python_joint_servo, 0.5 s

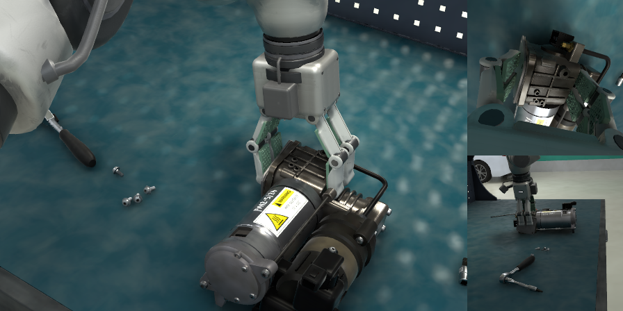R joints -62 57 62 -11 66 19, 693 498 64, 12 -16 -98, 74 -65 19, 78. Camera 475 -115 576, 17 78 -61, 98 -19 3
arm.servo_j([-1.084, 0.999, 1.086, -0.196, 1.147, 0.329])
arm.gripper.move(0.078)

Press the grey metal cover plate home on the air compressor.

arm.servo_j([-1.079, 1.045, 0.985, -0.173, 1.246, 0.297])
arm.gripper.move(0.080)
